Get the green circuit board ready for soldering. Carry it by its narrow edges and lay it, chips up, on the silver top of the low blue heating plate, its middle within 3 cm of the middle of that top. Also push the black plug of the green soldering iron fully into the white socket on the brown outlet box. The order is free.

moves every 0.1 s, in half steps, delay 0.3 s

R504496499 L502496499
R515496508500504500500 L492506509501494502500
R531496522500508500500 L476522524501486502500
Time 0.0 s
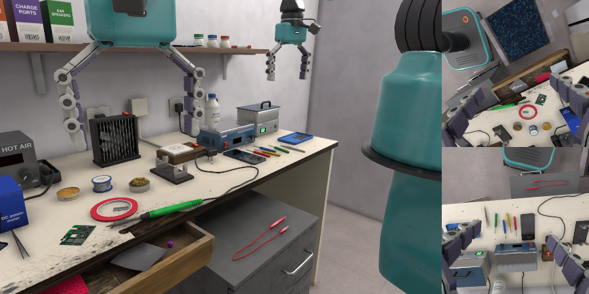C518 R553521477500600500412500453116e619414409 L477527331500600500412500453116e559404336

R552498541500514500500 L454542543501474504500
R564498554500516500500 L437556556502464506461
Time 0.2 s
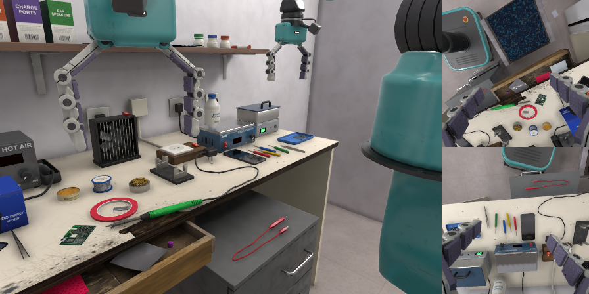C518 R553521477500600500412500453116e619414409 L477527331500600500412500453116e559404336

R567498557500518500500 L427564565502456508500
R563498550500516500500 L422568569503454510500
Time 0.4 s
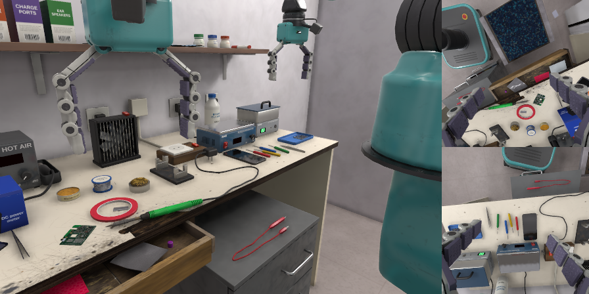C518 R555521479500600500411500455116e620414409 L475529333499600500414500449116e557404336

R548498536500512500500 L422568569503452510500
R529496521 L420570569505452509500
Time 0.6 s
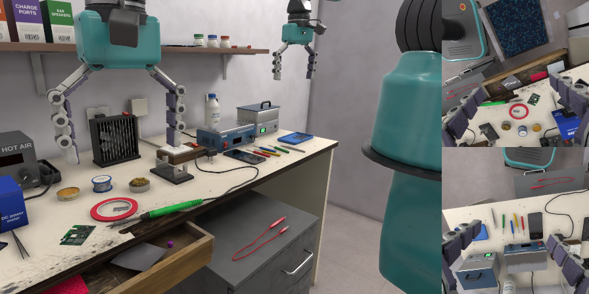C518 R560521484500600500409500459116e621414411 L469534338498600500420498440116e550405337

L420570569505452509500
L420570569505452509500
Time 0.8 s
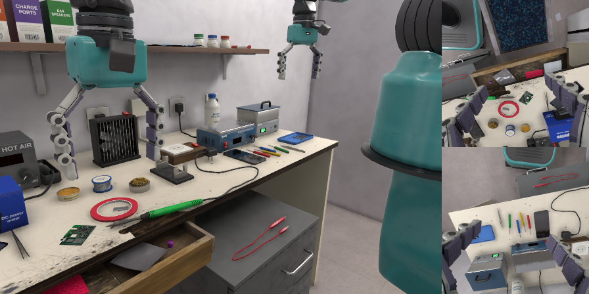C518 R565521488500600500407500464116e623414412 L463540344496600500428497430094e541408338

R504498499 L420570569505454509500
L423570571507454508500
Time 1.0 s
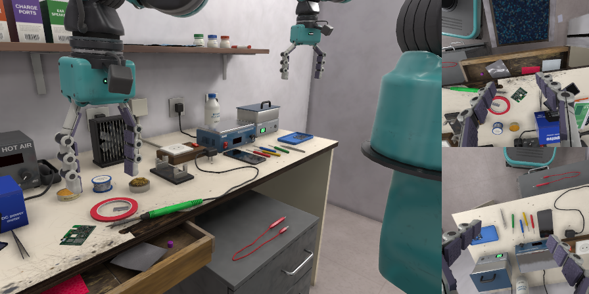C518 R567521489500600500406500465116e624414413 L456546349493600500439496421077e532412340

L424572568507454508500
L425574566509452508500
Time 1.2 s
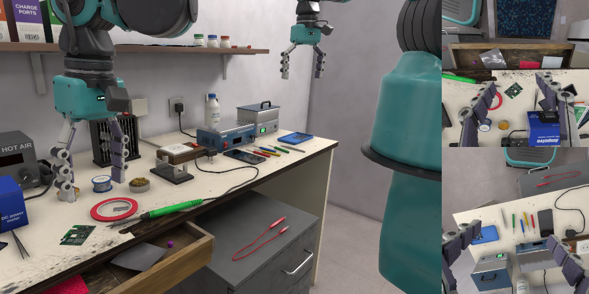C518 R567521490500600500406500465116e624414413 L450552355491600500450495413077e524416343

L434576559509454508500
L444576552509458508500
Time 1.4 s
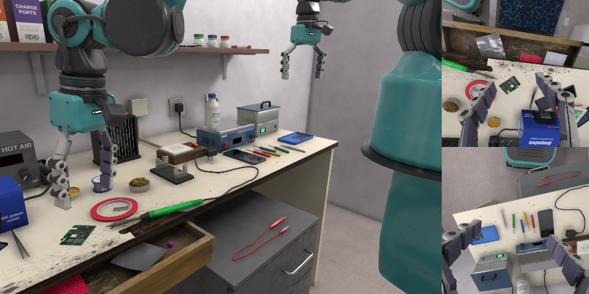C518 R567521490500600500406500465116e624414413 L443558361489599500462496408077e517422347

L457572540506466507500
L469566530504476507500
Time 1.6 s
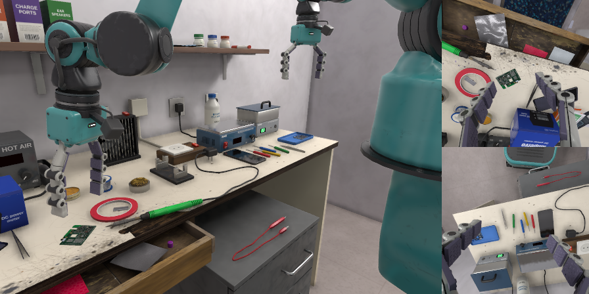C518 R567521490500600500406500465116e624414413 L437564366487599500475497403077e511428350

L480548518503486503500
L490526509
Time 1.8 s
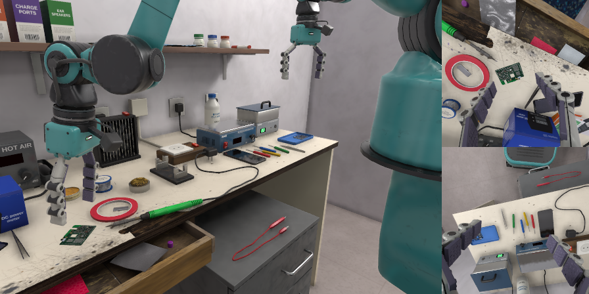C518 R567521490500600500406500465116e624414413 L432571371485599501486499401077e505434353

hold
hold
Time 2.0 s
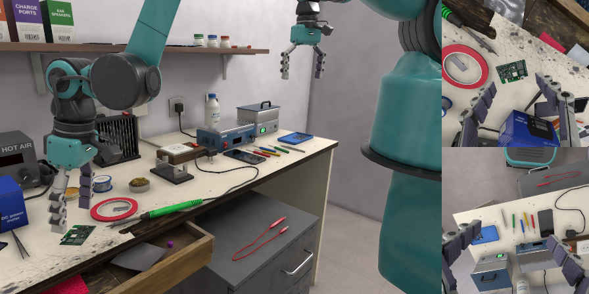C518 R567521490500600500406500465116e624414413 L430577373483599501493499400077e501439355

hold
hold
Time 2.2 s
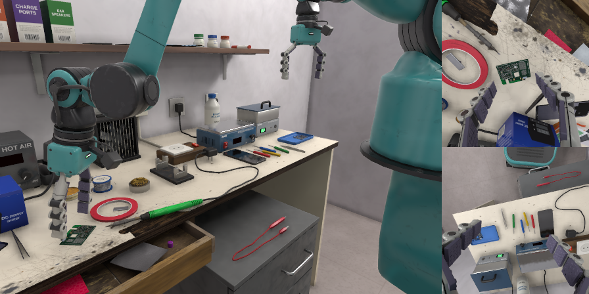C518 R567521490500600500406500465116e624414413 L429579374483599501495500400077e499442356

hold
hold
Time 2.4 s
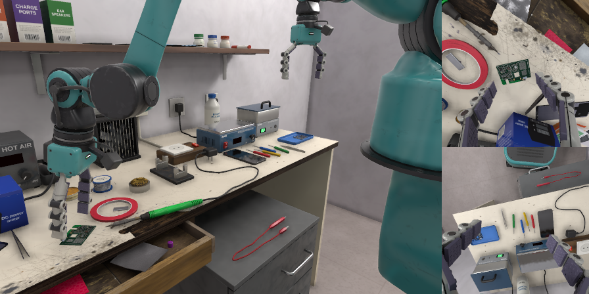C518 R567521489500600500406500465116e624414413 L429579374483599501495500400077e499442356

R504496499 L504494499
R504494499 L504492499
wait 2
R504496499
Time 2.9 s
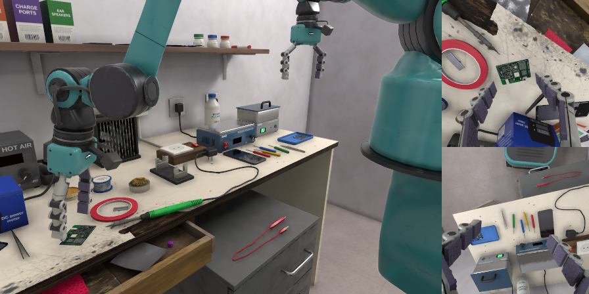C518 R567521489500600500406500465116e624414413 L429579374483599501495500400077e499442356

hold
hold
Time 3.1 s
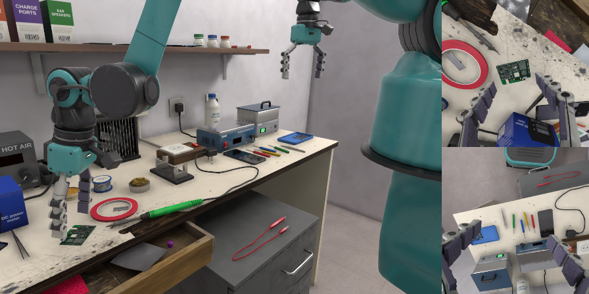C518 R567521489500600500406500465116e624414413 L429579374483599501495500400077e499442356

L502506499501498502500
L500516500
L500524500
L500524500
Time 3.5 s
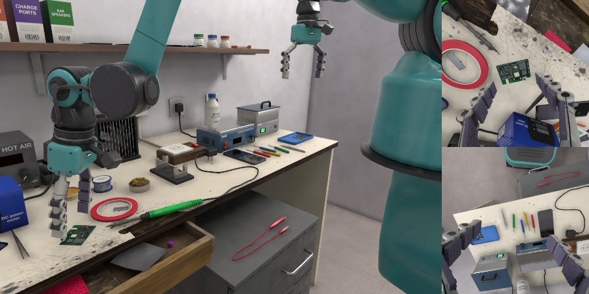C518 R568521489500600500406500465116e624414412 L429579374483599501495500400077e499442356

L499520498
L501514498
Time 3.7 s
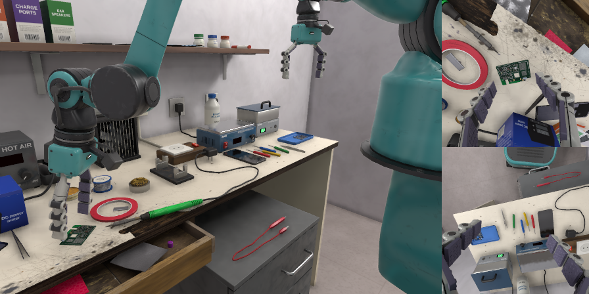C518 R568520489500600500406500465116e624414412 L429580374482598501496500400077e499443356

L502508499
L502502499
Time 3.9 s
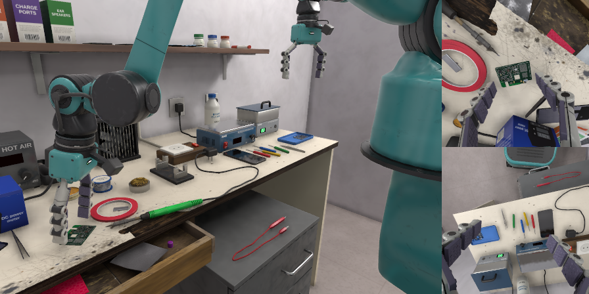C518 R568521489500600500406500465116e624414412 L428582374482598501496500400077e498445357

hold
hold
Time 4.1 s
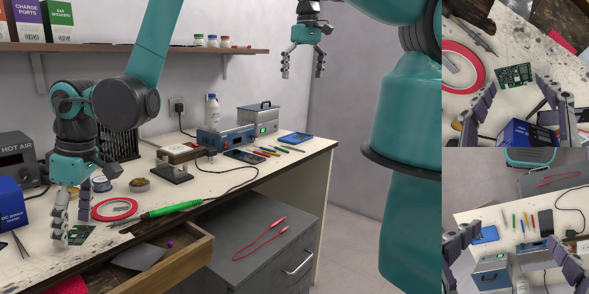C518 R568521489500600500406500465116e624414412 L428584374482598501496500400077e497446357

L502498499500500500485
hold
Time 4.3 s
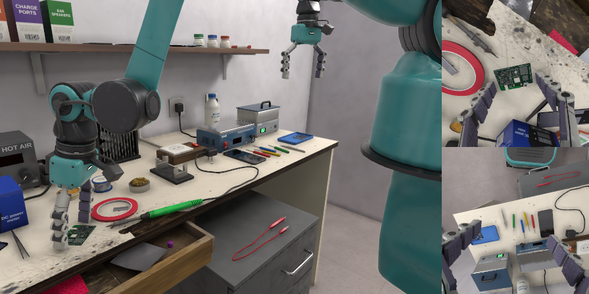C518 R568521489500600500406500465116e624414412 L428585374482598501496500400077e497447357

hold
hold
hold
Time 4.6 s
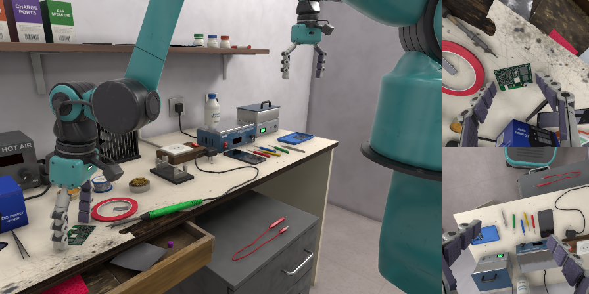C518 R568521489500600500406500465116e624414413 L428585374482598501496500400077e497447357

hold
L500502500500500500497
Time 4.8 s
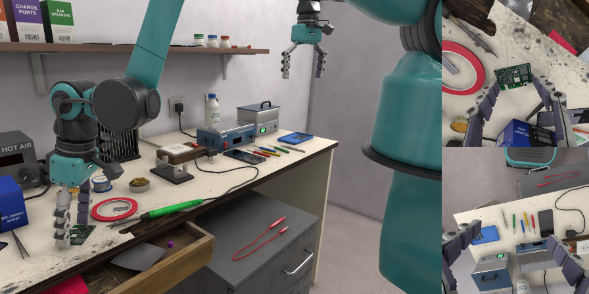C518 R568520489500600500406500465116e624414413 L429584374482598501496500400065e497447357

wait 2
L502478501
L504452507501504502500
L511414516500510500500
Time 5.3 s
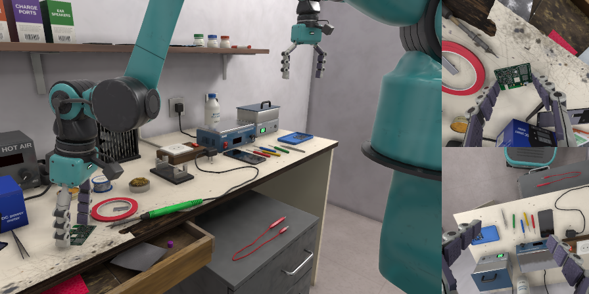C518 R568521489500600500406500465116e624414413 L429584374483599501496500400064e497447357

L518388526500516500500
L527376542500520500500
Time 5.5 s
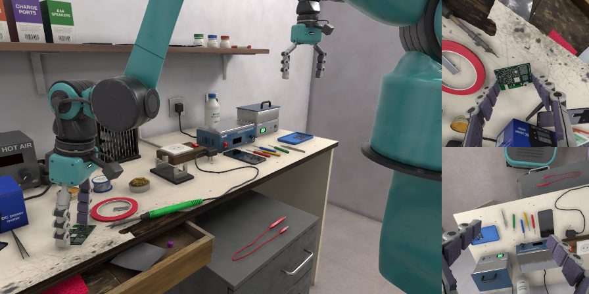C518 R567521489500600500406500465116e624414413 L428583374483599501496500400064e497446357

L534378561500524500500
L545394583499526498500
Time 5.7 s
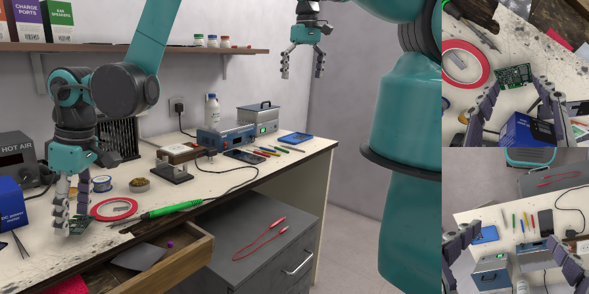C518 R567521489500600500406500465116e624414413 L429577375483599501493500400064e500442357

L555414601499528498500
L563440615499528498500
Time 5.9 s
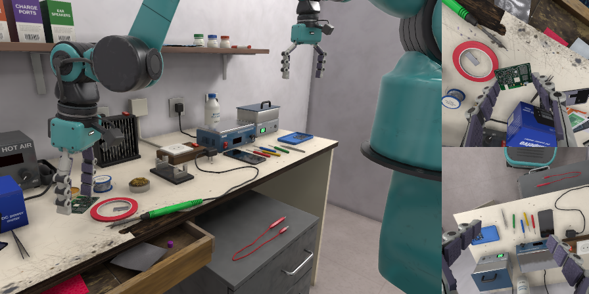C518 R568520489500600500406500465116e624414412 L431567379483599502487500401064e505435356

L568460624499530498500
L569478628499528498500
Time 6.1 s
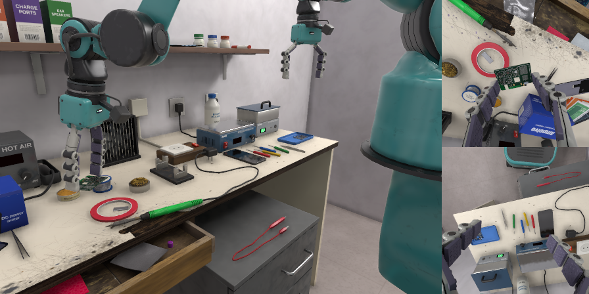C518 R568521489500600500406500465116e624414413 L434558385484599503480500402064e511429357

L569488630500528500500
L569492630502528499500
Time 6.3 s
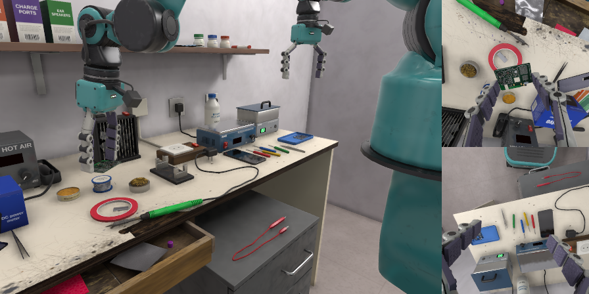C518 R568521489500600500406500465116e624414413 L439554395485599504472499404064e516425360

L569494628502528499500
L569494628501528498500
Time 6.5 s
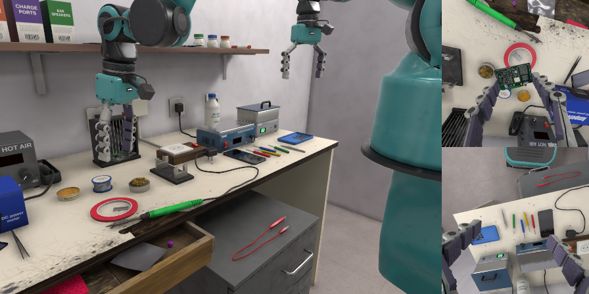C518 R568521489500600500406500465116e624414413 L445552405486599504465499406064e520424364

L569494628501528498500
L569494630501528498500
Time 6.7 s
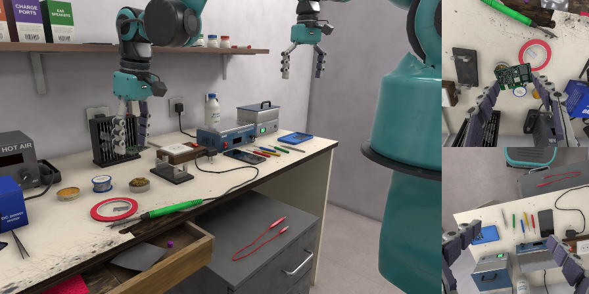C518 R568521489500600500406500465116e624414412 L450552416486599505457499410064e522424368

L569494630502528499500
L571494629502528499500
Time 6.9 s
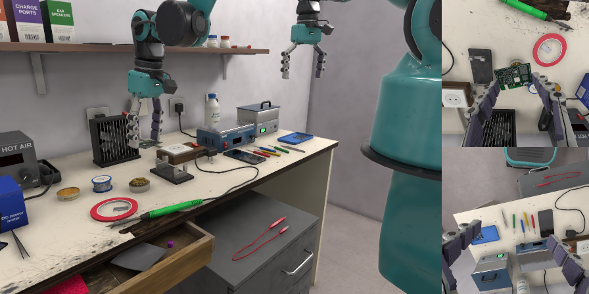C518 R568520489500600500406500465116e624414412 L455552426487599506450499413064e524425372

L571494627502528499500
L569494628502528499500
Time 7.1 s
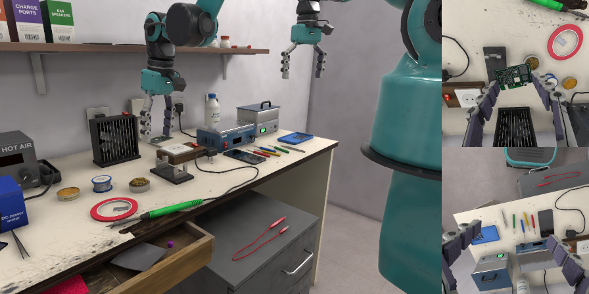C518 R568521489500600500406500465116e624413412 L461552436488599507444499417064e526426376

L569496628502528499500
L569496628502528499500
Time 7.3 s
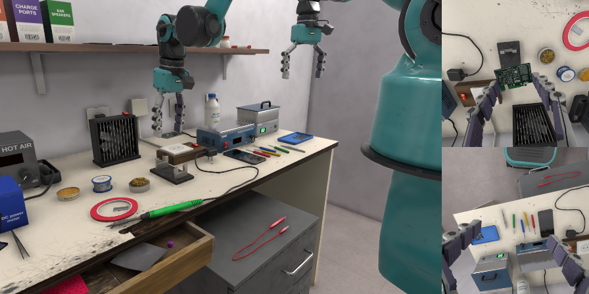C518 R568521489500600500406500465116e624413412 L466551447489599508437499422064e528427381

L569496628502528501500
L569496628504528501500
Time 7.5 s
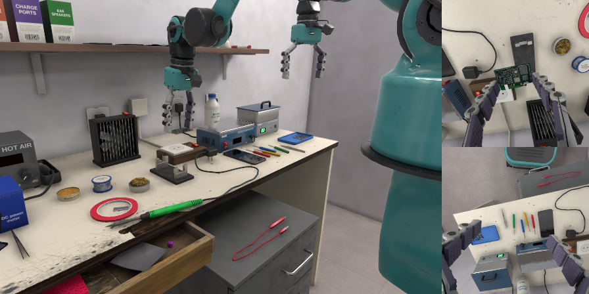C518 R568521489500600500406500465116e624413412 L472551457490599509432500427064e530429385

L567496628504528501500
L567496628504528501500
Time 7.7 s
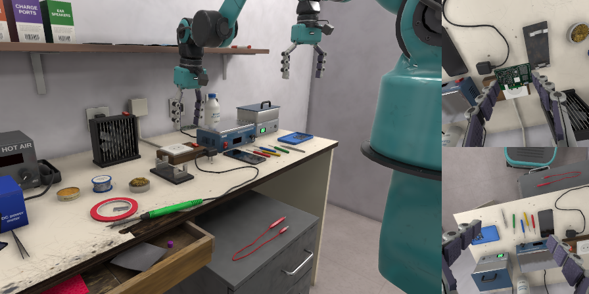C518 R568521490500600500406500465116e624413412 L477551468491599510426500433064e532432389

L567496628502528501500
L568498626502528501500
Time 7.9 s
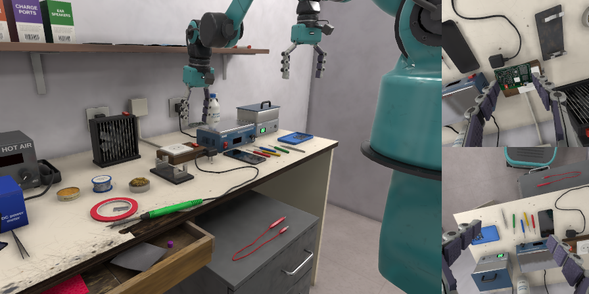C518 R568521490500600500406500465116e624413412 L483551478491599511421500439064e534434394

L568500626502528501500
L568504626502528501500
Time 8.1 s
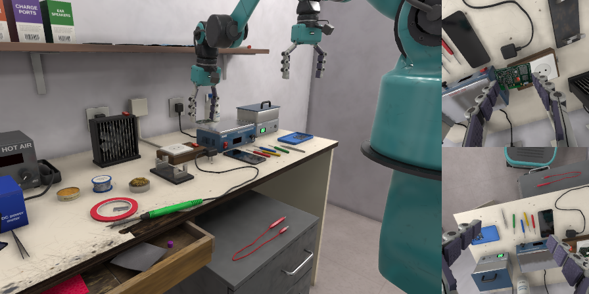C518 R568521490500600500406500465116e624413412 L488551489492599513416500445064e536438398

L565510623504528501500
L560520612504524501500
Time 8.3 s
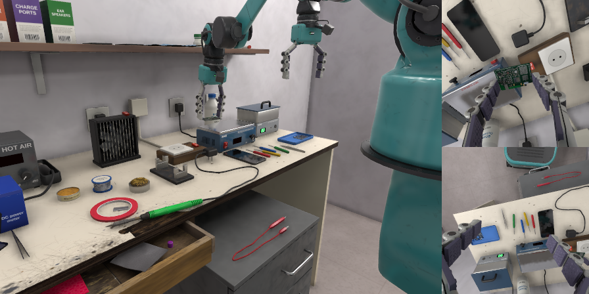C518 R568521490500600500406500465116e624413412 L494551499493599513412500452064e538443403

L552528597504518501500
L538538574502512501500
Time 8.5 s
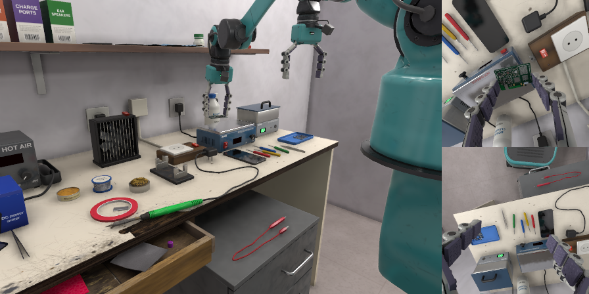C518 R568521490500600500406500465116e624413412 L499552510493599514409500459064e540449408

L527544550
L514534525
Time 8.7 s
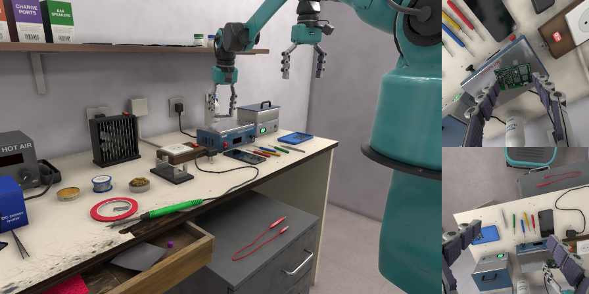C518 R568521490500600500406500465116e624413412 L504554519494599515406500465064e542457413

hold
hold
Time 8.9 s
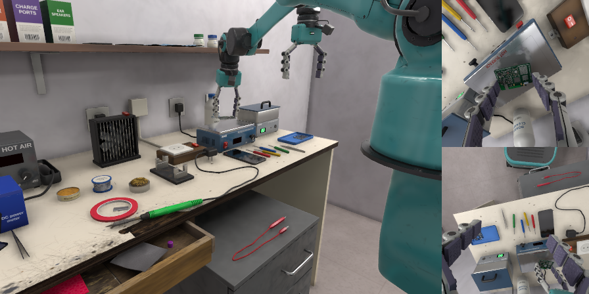C518 R568521490500600500406500465116e624413412 L507557525494599516405500469064e543465417

L501498498502500499500
hold
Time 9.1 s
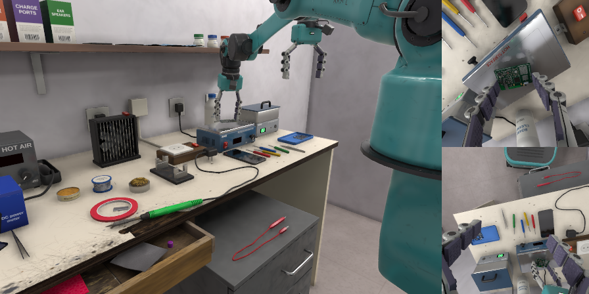C518 R568521490500600500406500465116e624413412 L508560528494599516405500469064e544471418

hold
L499504498
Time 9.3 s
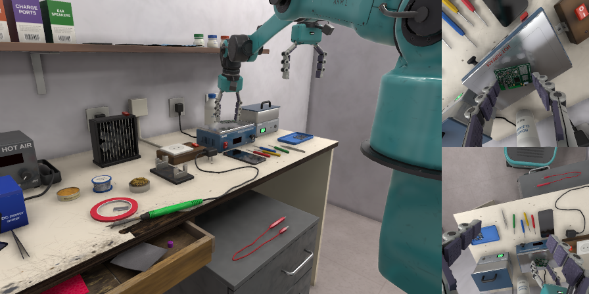C518 R568521490500600500406500465116e624413412 L509561528494599516405500469064e544472419

L498510499
L498514499
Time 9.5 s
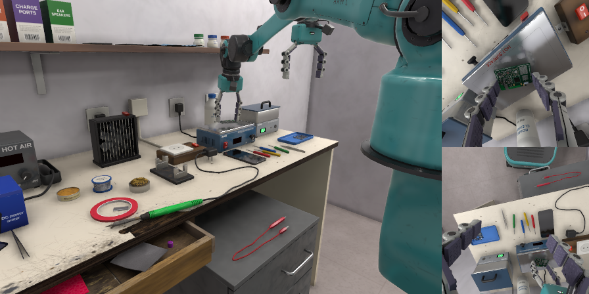C518 R568521490500600500406500465116e624413412 L509561528495598516405500469064e544471419

L498514499
L499512498
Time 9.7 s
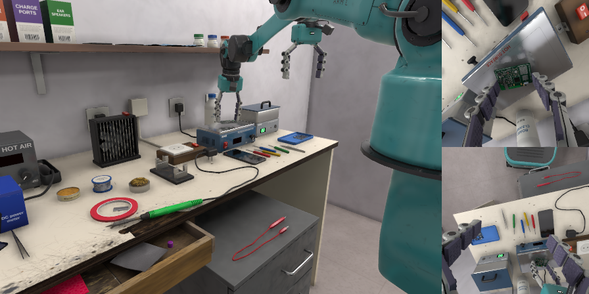C518 R568521490500600500406500465116e624413412 L509561528495598517405500469064e544471419

L499510498
hold
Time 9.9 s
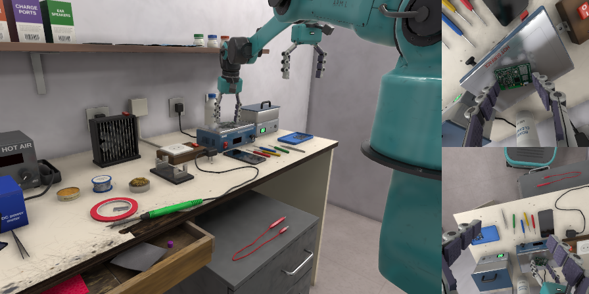C518 R568521490500600500406500465116e624413412 L508563528495598517405500469064e544473419

hold
hold
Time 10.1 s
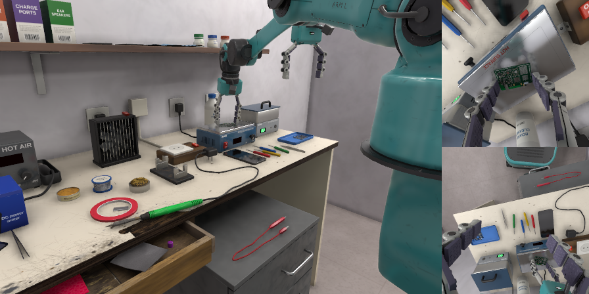C518 R568521490500600500406500465116e624413412 L508564528495598517405500469064e543474419

L499498498
hold
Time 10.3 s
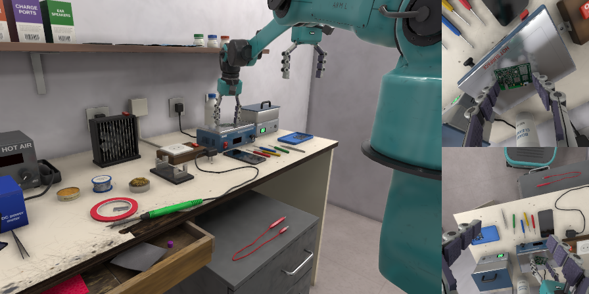C518 R568520489500600500406500465116e624413412 L508564528495598517405500469064e543474419

hold
hold
L501496498
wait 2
